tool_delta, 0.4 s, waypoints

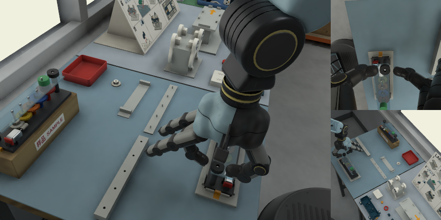R 133 435 335, 0 100 0, -91 0 41, 34, tips 0 -30 158, 30 124 157, 0 27 160, -30 124 157. Camera 502, 5 66 75, 100 -8 0

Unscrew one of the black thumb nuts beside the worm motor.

R499499500500500581486t500509500i500500500m500495500r500500500
